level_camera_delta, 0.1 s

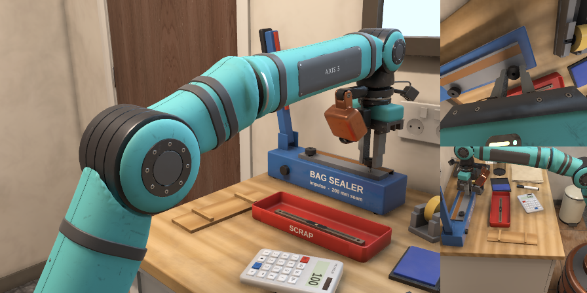R 304 309 880, 1 100 0, 49 0 -87, 24. Base. Camera 417, -1 29 96, 100 4 0

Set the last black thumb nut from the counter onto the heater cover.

R500507500500500500476 B500500500
